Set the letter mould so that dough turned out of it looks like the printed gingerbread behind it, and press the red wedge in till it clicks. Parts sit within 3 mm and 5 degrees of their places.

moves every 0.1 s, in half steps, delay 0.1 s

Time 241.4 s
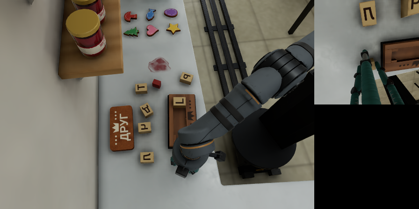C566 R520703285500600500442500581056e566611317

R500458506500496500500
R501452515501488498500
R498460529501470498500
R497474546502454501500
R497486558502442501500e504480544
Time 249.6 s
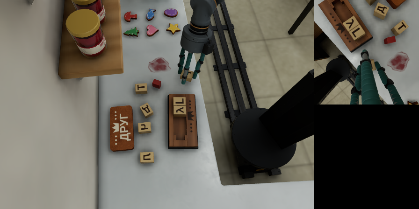C566 R525691368488594469402484490056e583588391

R495466477505538487500
R494484468508554482500
R492494463510564478500
R493500459511570481500
R493500459512572483500
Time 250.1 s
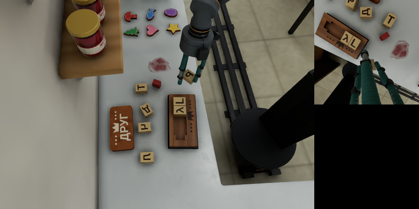C566 R523686360490598481408499540056e580581379

R492500461511572487500
R492500461510572489500e486502449
R494500462511574491500e485506446
R494500462513574494500e484508444
R492500461514574496500e484514444
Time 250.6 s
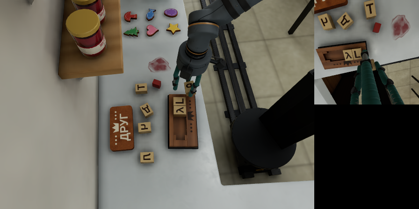C566 R521686349493600498455499589056e575582365

R493500459513574498500
R492500461515574501500
R494500462514574503500
R492498461514572507500
R494500462516572510500
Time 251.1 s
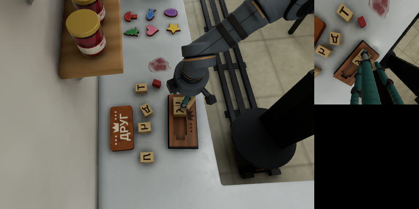C566 R519686339497599515523486596056e570586349

R492500461517572512500
R493500459517570512500
R492502461516568514500e486540442
R493506466516562516500
R496516475512546515500
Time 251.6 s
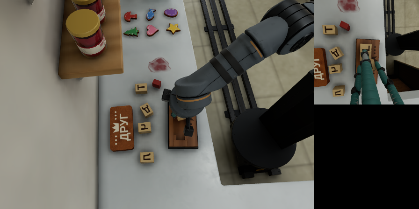C566 R517687328500595531578480559056e566596333

R498524482509530511500
R499522491504516506500
R499516497
R499508502
hold
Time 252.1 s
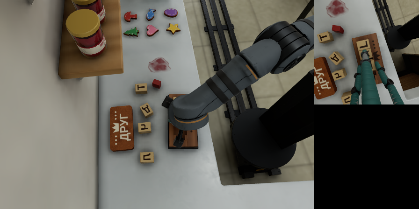C566 R517691326500594535587482547056e564601328

hold
R501500498
hold
hold
hold
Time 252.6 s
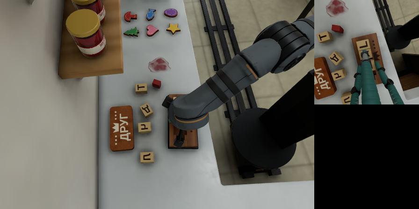C566 R517691326500594535587482547056e564601328

R499500502
R499502504
R499506504
R499508502
R499508502
R500510500
